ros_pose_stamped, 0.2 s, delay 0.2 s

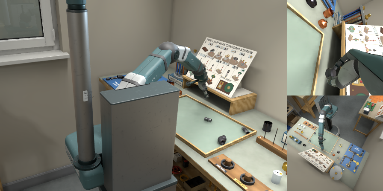R 342 -710 88, -29 -36 -89, 82 -57 -3, 14, tips 16 27 124, 15 66 125, 6 45 63. Base. Camera -755 373 743, 79 -46 -41, -49 -87 3
pose: {position: {x: 0.3420, y: -0.7096, z: 0.0881}, orientation: {x: 0.860, y: 0.451, z: -0.217, w: 0.094}}
gripper: {position: 0.0137}
thumb: {thumb_x: 0.0155, thumb_y: 0.0268, thumb_z: 0.1242}
index: {index_x: 0.0153, index_y: 0.0663, index_z: 0.1254}
middle: {middle_x: 0.0061, middle_y: 0.0446, middle_z: 0.0628}
base: {forward: 0.0000, left: 0.0000, turn_left: 0.000}

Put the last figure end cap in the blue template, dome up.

pose: {position: {x: 0.3482, y: -0.7136, z: 0.0886}, orientation: {x: 0.855, y: 0.457, z: -0.222, w: 0.101}}
gripper: {position: 0.0000}
thumb: {thumb_x: 0.0162, thumb_y: 0.0404, thumb_z: 0.1205}
index: {index_x: 0.0171, index_y: 0.0531, index_z: 0.1216}
middle: {middle_x: 0.0060, middle_y: 0.0446, middle_z: 0.0627}
base: {forward: -0.0002, left: 0.0000, turn_left: 0.000}
